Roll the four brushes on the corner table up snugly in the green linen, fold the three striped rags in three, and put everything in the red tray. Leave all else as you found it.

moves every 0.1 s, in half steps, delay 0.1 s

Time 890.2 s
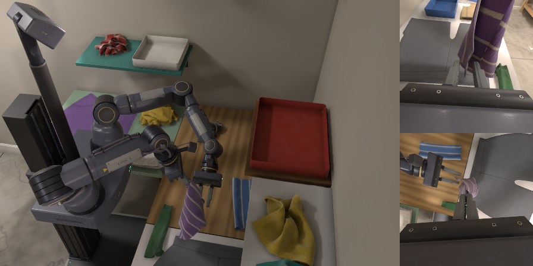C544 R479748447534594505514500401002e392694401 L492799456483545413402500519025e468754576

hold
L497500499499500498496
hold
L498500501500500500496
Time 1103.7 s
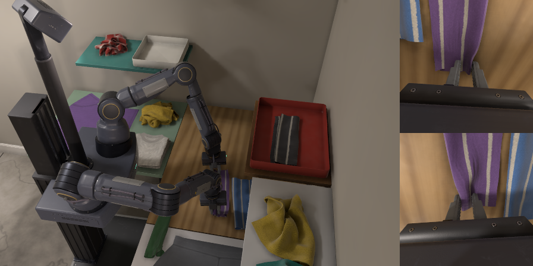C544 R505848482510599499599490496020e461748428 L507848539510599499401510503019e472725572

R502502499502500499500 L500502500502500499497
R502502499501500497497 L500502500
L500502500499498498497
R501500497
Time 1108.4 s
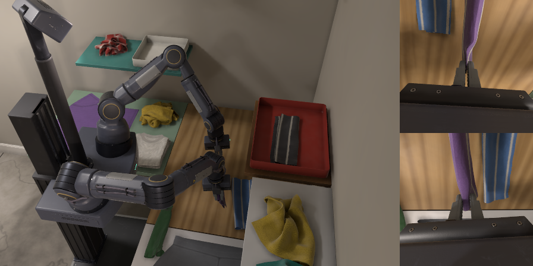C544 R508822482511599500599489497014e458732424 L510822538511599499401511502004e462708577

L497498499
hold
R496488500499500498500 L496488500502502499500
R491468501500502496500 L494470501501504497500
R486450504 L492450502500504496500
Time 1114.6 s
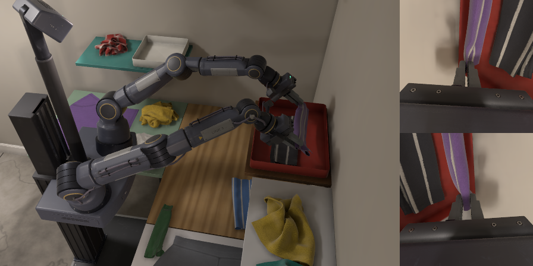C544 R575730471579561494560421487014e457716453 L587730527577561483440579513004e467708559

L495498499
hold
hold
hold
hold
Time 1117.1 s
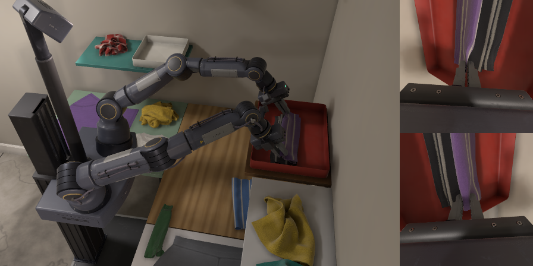C544 R564744474559581498579441483014e457717450 L576743529558581488421559517004e468709560

hold
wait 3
R490500499501500502500 L491500501501500502500
R484500500500500504510 L485500502500500504518
R484500500500500504508 L485498502
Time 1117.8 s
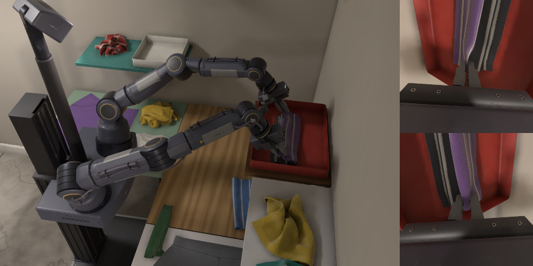C544 R563744474558581498580442483014e457716449 L575744529557581488420558517004e468709560

R485498502500500504520 L487496501500500504530
R487496501502500503500 L487496501500500504500
R487494501502500503522 L486496499500500504512
R484494500500500504500 L484494500502500503500
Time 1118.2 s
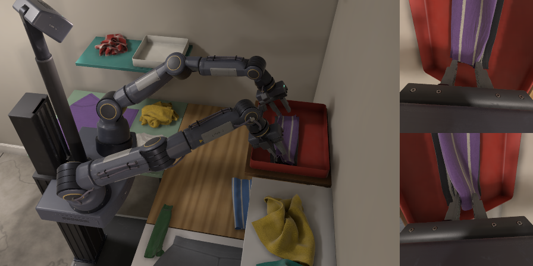C544 R561744474556583499582445483022e457716449 L573744530554583488419555517035e467708561

R480492502500500504500 L482492501503500505500
R479490501500500504500e501502495 L480488502
R479488501500500504500e501502497 L480488502500500504500
R480490502500500504500 L480486502500500504500
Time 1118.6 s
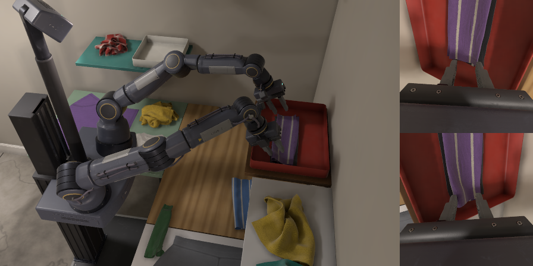C544 R558742475553585499583448482036e456715448 L570742530552585489417553518035e466706561

R479486504502500503500 L480484502500500504500
R478478502 L479476504
R478468502501500502500 L478470502
R479464504 L478466502
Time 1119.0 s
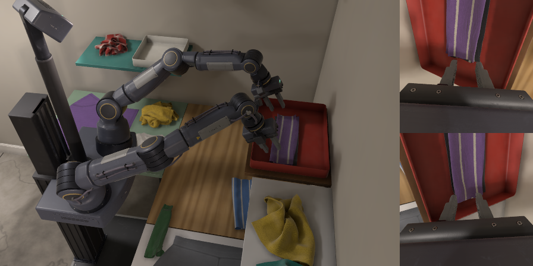C544 R554738475551586500585450482036e455713447 L566738531549586489416551518035e464704562

R479468504 L480468502
R486480499 L488478503
hold
hold
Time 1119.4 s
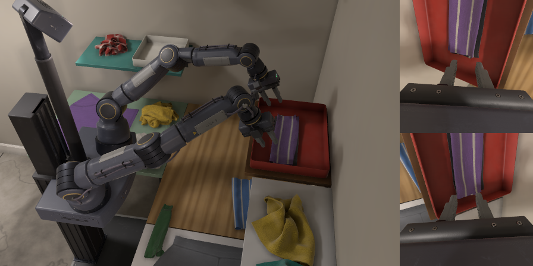C544 R551733476551586500585450482036e454709447 L563733532549586489416551518035e462701563

hold
hold
hold
R465492505498500501500 L465492505501500502500
R434484510497502502500 L434484510
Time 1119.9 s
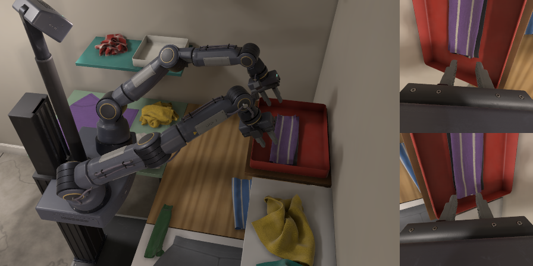C544 R551733476550586500585450482036e454709447 L563733532549586489416550518035e462701563

R408476511497502502500 L408476514501500502500
R402478515498502504500 L403478514500500504500e434454549
R406484515497502507500 L405484513e435460544
R413492515497502507500 L411490512500500504500
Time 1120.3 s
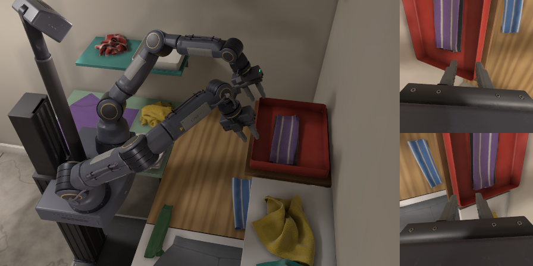C544 R533729479549587497586451482036e446700435 L544729535547587490414549518035e449690574

R421504513498500508500e477482474 L420504511501498509500
R426518510500498512500e483492473 L424518509503496512500
R431540506499496514500e489498474 L429538506504496514500
R431556506499496514503 L429554506501496513500
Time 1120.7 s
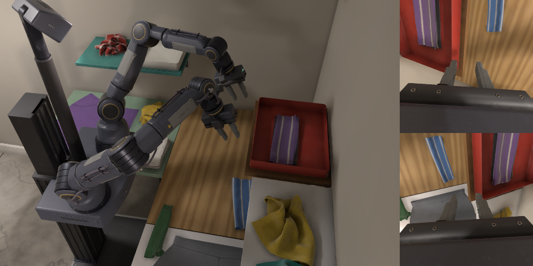C544 R517731482543590496589457483036e440695429 L528731537542590492411543517035e436683579

R438568505499496514500 L434568507501494513500
R447572502499498514500 L442574505503494512500
R460578499499498514500 L453578500504496514500
R472578496499496514500e516526483 L466576497501496513503
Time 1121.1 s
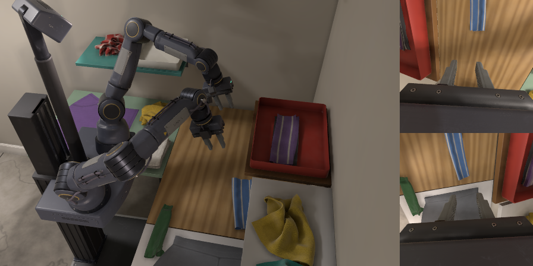C544 R505746483534594496593466485039e438695423 L515746538534594495407534514035e429680581

R484578493500496512500e520532483 L476578496502496511500
R492576491501496509500e520532483 L484578493501496509504
R497576490501496506500 L488576491500496507500
R497582488500496504503 L489580490501496506506
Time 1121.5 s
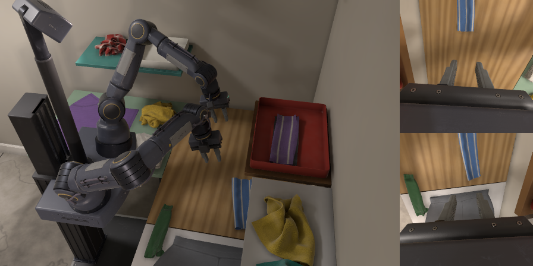C544 R502763481526596496596473488039e441700420 L511763537527596496404527512039e433682582

R495586489500496504500 L488586488501496506500
R497584488500496504500e521540488 L490586487501496506500
R498586489501496506500e523546488 L491586489501498506500
R497586488501496506500e523546491 L494584490501498506500
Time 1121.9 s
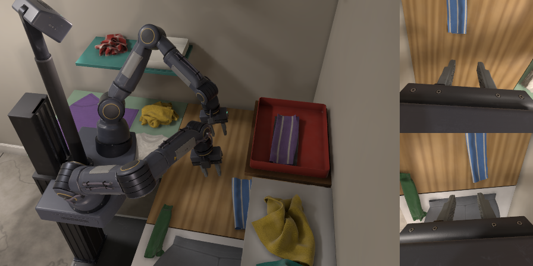C544 R502781479523597497597477491042e445707417 L509782535522598498403522509041e441687580

R498584489500496504500e521544492 L494582490500496507500
R498580489500496504500 L494578490499496505500
R503580489 L497578490500496504500e548544490
R507578489501498502500 L502576492
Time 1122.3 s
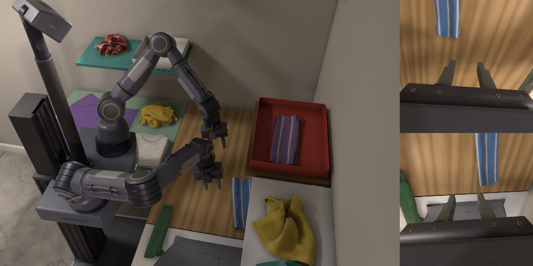C544 R502800477519598498598481494042e449717416 L508800533517598499402517507041e451695578

R513578487501498502500 L509576492499498503500
R519580486501496502500 L513576490499496503500
R524578485499496503500e521560504 L518574487499496503500
R528572485e519562505 L521570488502498503500
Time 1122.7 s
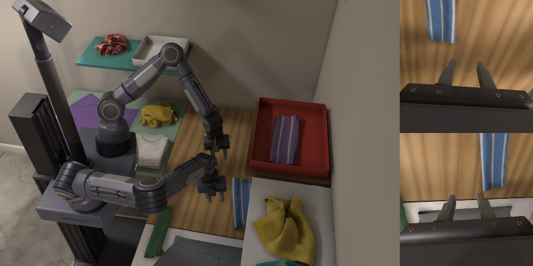C544 R506817474517598499598483496042e453726416 L511816531515599499401515504041e461705575

R531564486501498502500 L522564489502498503500
R533556485501496502500 L523556488499496503500
R537546484500498504500 L529546487499498503500
R545540485500498507500 L534542486500498504500
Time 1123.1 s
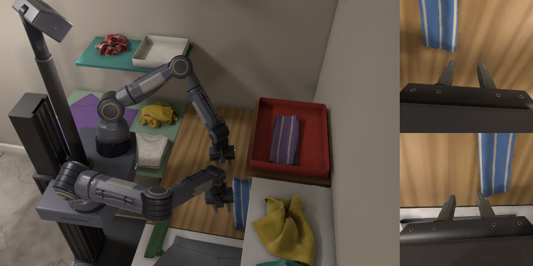C544 R513831471515599500599485498042e457738417 L516830528512599500401512502041e469716571

R551536483500498507500 L542538484500498504500
R555532483500498507500 L546534484500498504500
R553526484500498507500 L542530484500498504500
R545522485501500506500 L536524485
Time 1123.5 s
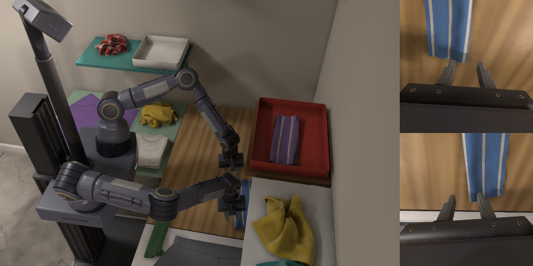C544 R525839468509600500600491499042e460748424 L526838525508600500400508501041e475728566

R523512491500500504500 L521512492499500503500
hold
L498498501
hold
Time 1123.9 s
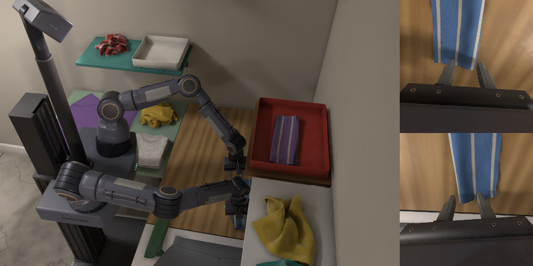C544 R529841466506600500600494499042e462754430 L530841524506600500400506501041e477735563

R499498498
hold
L498498501
hold
L498498501
hold
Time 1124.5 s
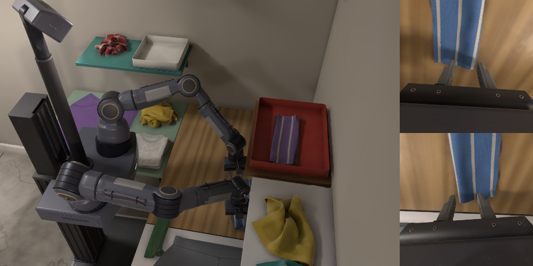C544 R529841466506600500600494499042e462754430 L530841524506600500400506501041e477735563

hold
R497508499 L497508499499502498500
R497518502500498500500 L495516499499504498500
R497522502 L492522498500504500500
R497518502501498497500 L492520498500504500500
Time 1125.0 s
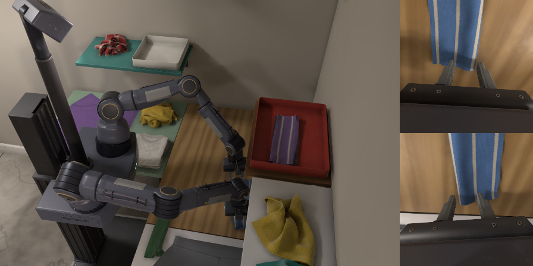C544 R529844466506600500600494500042e462755430 L529843524506600499400506503041e477736563

R497516499 L495516499
R497512499500500500500e497520502 L497510499
R497508499 L499508498
R497508499 L497508499
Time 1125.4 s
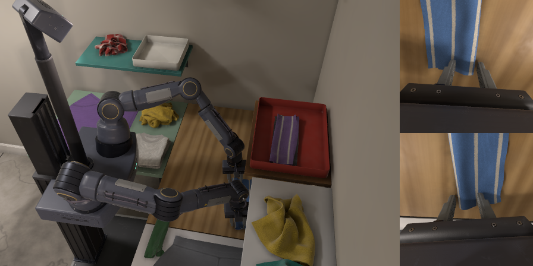C544 R529847467506600500600494501042e462758431 L529847524506600499400506504041e477738563

R497508499 L497508499e503516498
R498508501 L497508499e503518501
hold
hold
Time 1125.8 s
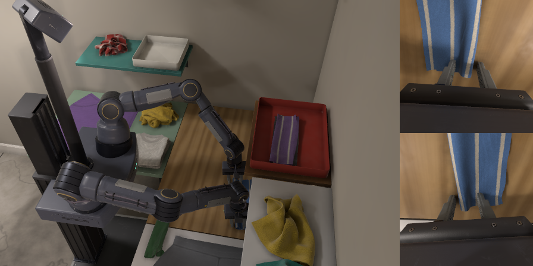C544 R529849466506600500600494500042e462760431 L529849524507600499400507504041e478740563

L500502500
R500502500500500500497 L500502500502500499497
L502502499
R500502500500500500496 L502502499500502500496
R500502500
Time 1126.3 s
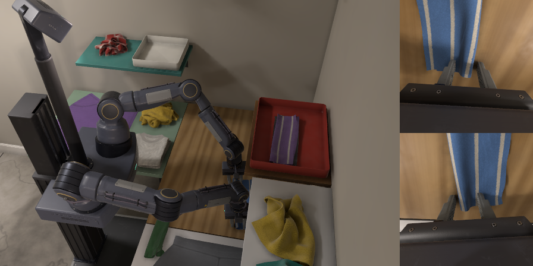C544 R529849466507600500600493500042e462760432 L529849524507600500400507504042e478740562

R500502500500500500496 L500502500499500498496
L502502499
R500502500502500499497 L500502500500500500497
L500502500500500500500
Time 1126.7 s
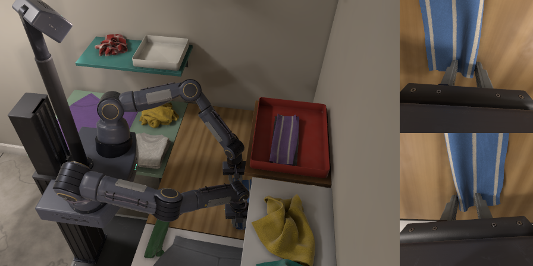C544 R530849466507600500600493500033e462760432 L530849523508600499400508504033e478741563

R500502500499500498497 L500502500500500500497
hold
R500502500 L500502500500500500500
hold
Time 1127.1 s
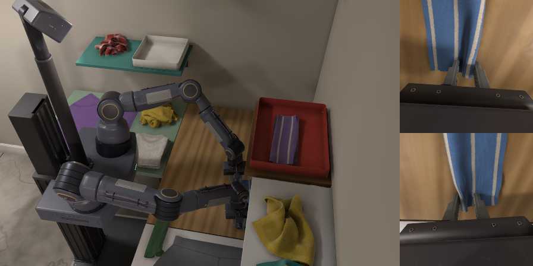C544 R530849466508600500600492500028e462760432 L530849523508600499400508504027e478741562

hold
hold
R500502500502500499497 L500502500502500499497
R500502500502500499506
R502502499 L500502500499500498496
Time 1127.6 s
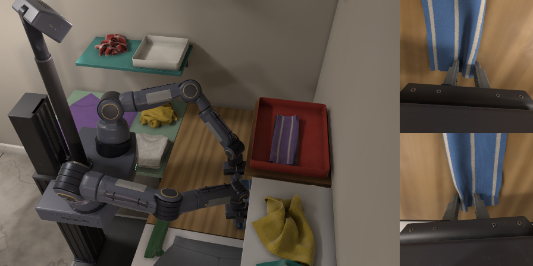C544 R531849466509600500600491500028e462760432 L531849523509600500400509504027e478741562

R500502500499498498506 L503502501499500498500
R500502500 L500502500499500498496
R500502500501500497506 L500502500
R500502500 L500502500500500500497
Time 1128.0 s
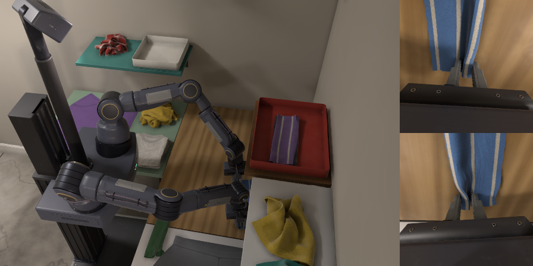C544 R532849466510600500599490501020e462760432 L531848523510599499401510504020e478741562

R499502498500500500507 L500502500502500499500
R502502499500500500500 L501502502501500497496
R502502499499500498507 L503502501
L503502501500500500497
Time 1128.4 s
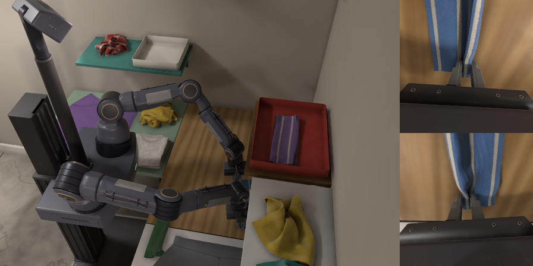C544 R532848466511599500599489501015e462760432 L532848523511599500401511504015e478740562

R500502500500500500506
R502502499 L500500500500500500496
hold
hold
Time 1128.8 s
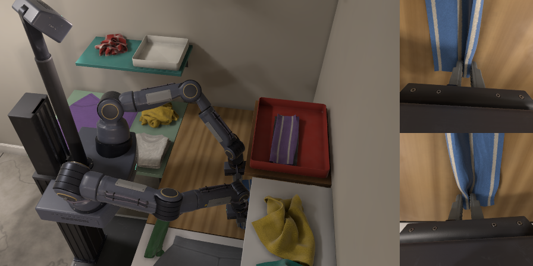C544 R533848467511599500599489501014e462760432 L532848523512599500401512504014e478741562

R499500498
hold
L500500500
R500500500 L501498502
R502498499 L503498501
R502498499
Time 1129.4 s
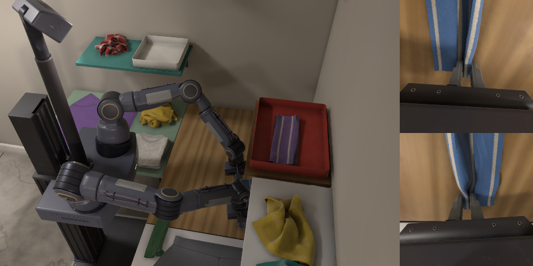C544 R533848467511599500599489501013e462760433 L533848523512599500401512504014e478741562

R502498499500500500506
hold
R497500499
hold
hold
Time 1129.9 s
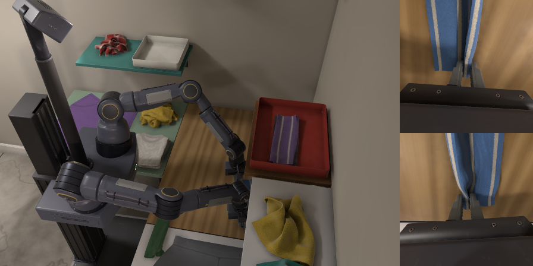C544 R534848467511599500599489501013e462761433 L533848523512599500401512504014e478741562

hold
R497498499 L500498500
R497492499 L500492500
R499484498 L499484498500500500506
R500480500 L499480498
R498480501 L499480498
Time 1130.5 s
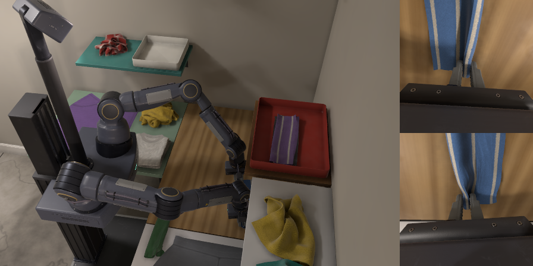C544 R534847466511599500599489501013e462760433 L533847523511599500401511504014e478740562

R498480501 L498480501
R499482498 L498482501
R499488498 L498488501
hold
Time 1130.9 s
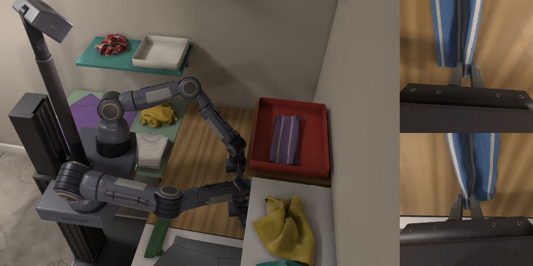C544 R534843466511599500599489501013e462757432 L534843523511599500401511504013e477737562

hold
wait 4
R498498501
hold
R499496503
